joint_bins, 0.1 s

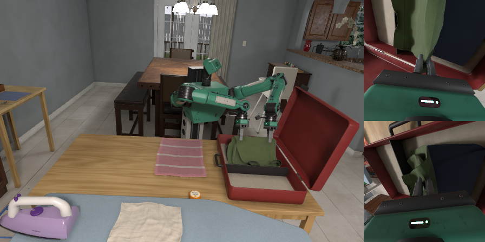R joints 116 16 -107 98 90 -83 13, 616 -26 955, 38 -17 -91, -84 36 -42, 8. L joints 127 31 -128 96 107 -51 123, 684 146 950, 37 -17 -91, -83 37 -41, 9. Torso joints 487. Base. Camera 1662 -906 1633, -84 37 -41, 38 92 6

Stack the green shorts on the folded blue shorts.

127 127 128 132 128 129 132 14 124 132 132 133 122 124 132 12 128 128 128 128
